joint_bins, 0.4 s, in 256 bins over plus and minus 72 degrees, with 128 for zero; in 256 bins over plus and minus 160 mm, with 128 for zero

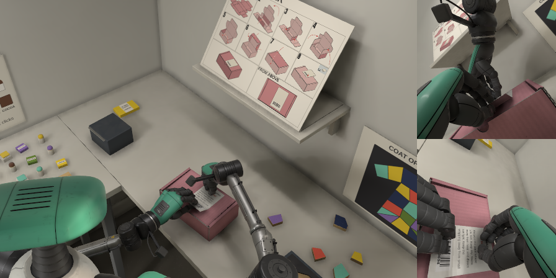R joints 77 37 -70 85 71 -57 2, 608 -75 884, 2 2 -100, 73 69 2, 9, tips 16 38 121, 21 60 123, 4 64 123, -13 70 122, -28 72 109. L joints 20 19 -48 111 -49 -33 67, 531 -51 889, 76 -30 -58, -54 22 -81, 0, tips 15 -40 124, 21 -55 125, 4 -55 125, -12 -52 121, -27 -53 109. Torso joints 224. Base. Camera -251 -463 1972, 67 31 -68, 42 -91 0

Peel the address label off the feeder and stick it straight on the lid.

129 128 129 129 128 128 129 128 128 120 128 128 133 128 128 131 129 128 128 128 128 128 128 128 128 128 128 128 128 128 46 128 137 128 128 124 128 128 123 128 128 121 128 128 121 128 128 128 128 128
